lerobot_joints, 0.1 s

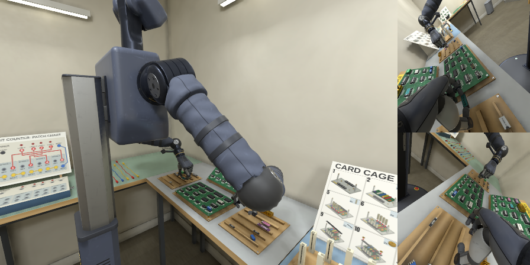R joints 15 45 -39 89 83 -64 -78, 400 -225 39, 0 0 -100, -3 100 0, 28, tips 16 18 107, 16 77 108, 7 44 74, -10 40 66, -21 39 60. L joints 8 45 -36 97 76 -60 -68, 374 200 41, 0 0 -100, -6 100 0, 18, tips 17 -23 107, 17 -69 108, 6 -44 67, -10 -41 60, -21 -40 54. Torso joints 860. Base. Camera -169 -650 506, 60 78 -18, 79 -61 0
{"right_j1.pos": 14.6, "right_j2.pos": 44.9, "right_j3.pos": -39.1, "right_j4.pos": 89.0, "right_j5.pos": 82.8, "right_j6.pos": -63.8, "right_j7.pos": -78.3, "right_grip.pos": 29, "right_thumb_x.pos": 15.7, "right_thumb_y.pos": 17.6, "right_thumb_z.pos": 107.1, "right_index_x.pos": 16.0, "right_index_y.pos": 77.0, "right_index_z.pos": 107.8, "right_middle_x.pos": 6.5, "right_middle_y.pos": 44.0, "right_middle_z.pos": 73.9, "right_ring_x.pos": -9.8, "right_ring_y.pos": 40.4, "right_ring_z.pos": 65.7, "right_little_x.pos": -21.4, "right_little_y.pos": 39.2, "right_little_z.pos": 60.0, "left_j1.pos": 8.1, "left_j2.pos": 44.6, "left_j3.pos": -36.3, "left_j4.pos": 97.0, "left_j5.pos": 76.1, "left_j6.pos": -60.2, "left_j7.pos": -68.5, "left_grip.pos": 19, "left_thumb_x.pos": 17.0, "left_thumb_y.pos": -22.9, "left_thumb_z.pos": 107.0, "left_index_x.pos": 17.3, "left_index_y.pos": -68.8, "left_index_z.pos": 108.1, "left_middle_x.pos": 6.0, "left_middle_y.pos": -43.5, "left_middle_z.pos": 66.7, "left_ring_x.pos": -10.2, "left_ring_y.pos": -41.5, "left_ring_z.pos": 59.8, "left_little_x.pos": -21.2, "left_little_y.pos": -40.2, "left_little_z.pos": 54.5, "t1.pos": 860.3, "forward.pos": 0.0, "left.pos": 0.0, "turn_left.pos": 0.0}

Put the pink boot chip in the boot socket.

{"right_j1.pos": 19.0, "right_j2.pos": 44.9, "right_j3.pos": -37.1, "right_j4.pos": 78.7, "right_j5.pos": 87.7, "right_j6.pos": -68.3, "right_j7.pos": -87.3, "right_grip.pos": 29, "right_thumb_x.pos": 15.9, "right_thumb_y.pos": 17.4, "right_thumb_z.pos": 107.6, "right_index_x.pos": 15.8, "right_index_y.pos": 77.1, "right_index_z.pos": 107.8, "right_middle_x.pos": 6.5, "right_middle_y.pos": 44.0, "right_middle_z.pos": 74.0, "right_ring_x.pos": -9.8, "right_ring_y.pos": 40.4, "right_ring_z.pos": 65.8, "right_little_x.pos": -21.2, "right_little_y.pos": 39.3, "right_little_z.pos": 60.1, "left_j1.pos": 12.6, "left_j2.pos": 36.7, "left_j3.pos": -41.0, "left_j4.pos": 96.5, "left_j5.pos": 68.0, "left_j6.pos": -61.3, "left_j7.pos": -60.6, "left_grip.pos": 15, "left_thumb_x.pos": 16.7, "left_thumb_y.pos": -24.7, "left_thumb_z.pos": 105.9, "left_index_x.pos": 17.1, "left_index_y.pos": -65.5, "left_index_z.pos": 107.3, "left_middle_x.pos": 6.0, "left_middle_y.pos": -43.5, "left_middle_z.pos": 67.2, "left_ring_x.pos": -10.4, "left_ring_y.pos": -41.7, "left_ring_z.pos": 59.5, "left_little_x.pos": -21.0, "left_little_y.pos": -40.2, "left_little_z.pos": 54.0, "t1.pos": 860.3, "forward.pos": 0.0, "left.pos": 0.0, "turn_left.pos": 0.0}
